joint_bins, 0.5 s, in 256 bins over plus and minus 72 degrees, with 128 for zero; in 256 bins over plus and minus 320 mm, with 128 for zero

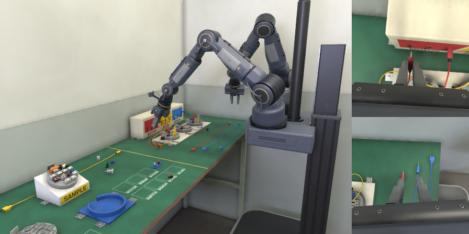R joints -74 55 -74 132 9 30 82, 335 -240 155, 8 -46 -88, -99 -15 -2, 26. L joints -16 56 -26 85 4 15 -3, 640 196 79, 45 -1 -89, -1 -100 0, 9. Torso joints 534. Base. Camera -165 1402 483, 47 -85 -24, -87 -49 -1

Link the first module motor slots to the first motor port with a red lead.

137 123 119 130 126 129 126 60 128 128 128 128 128 128 128 1 128 128 128 128
